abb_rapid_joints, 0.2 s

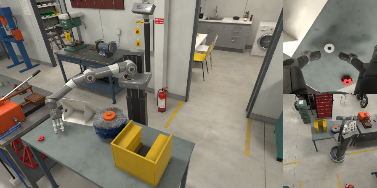R joints 51 84 3 34 -24 74 -105, 550 -574 48, 0 0 -100, 81 58 0, 48, tips 0 -37 158, 30 125 157, 0 34 160, -30 124 157. Torso joints 963. Base. Camera 1552 553 1192, -80 -24 -55, -26 96 -4
MoveAbsJ [50.6,83.5,3.3,34.3,-24.1,73.6,-104.5], vmax, fine, tool0;
g_MoveTo 47.9;
Set_thumb [0.0,-36.8,158.0];
Set_index [30.3,124.7,156.9];
Set_middle [0.0,34.5,160.3];
Set_ring [-30.3,124.5,157.1];
Set_torso [963.0];
Set_base [0.0,0.0,0.0];

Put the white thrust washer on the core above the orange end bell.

MoveAbsJ [50.6,83.7,3.4,34.2,-24.0,73.4,-104.5], vmax, fine, tool0;
g_MoveTo 48.7;
Set_thumb [0.0,-36.9,157.9];
Set_index [30.3,125.5,156.8];
Set_middle [0.0,35.0,160.4];
Set_ring [-30.3,125.0,156.7];
